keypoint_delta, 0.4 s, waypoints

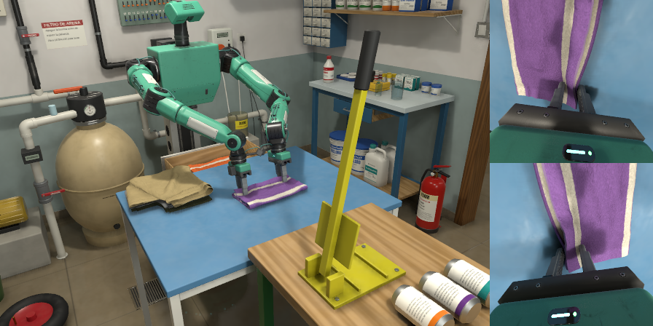R -46 748 1397, 9 98 -17, 46 -19 -87, 31. L 121 748 1494, 11 98 -17, -47 20 86, 27. Base. Camera 1586, -2 41 91, 100 5 0

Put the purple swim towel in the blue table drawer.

R502501497510497482498499506 L502503497509497485499499503 B500500500
